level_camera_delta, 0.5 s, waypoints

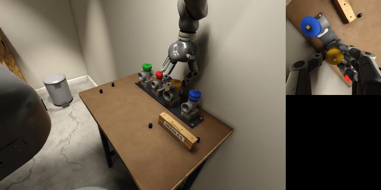R 157 325 522, -2 100 -4, -100 -2 1, 47, tips 0 -32 175, 30 23 175, 0 37 178, -30 23 175. Camera 458, 2 61 79, 100 -3 0

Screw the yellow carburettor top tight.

R497499498500617501485t500529489i500493499m500474494r500492498
